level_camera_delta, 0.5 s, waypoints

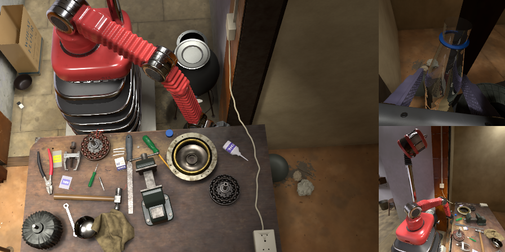R 212 1926 685, 77 57 -29, -35 0 -94, 80. Camera 2101, -2 92 39, 100 2 0

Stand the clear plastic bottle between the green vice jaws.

R500500499501500500491
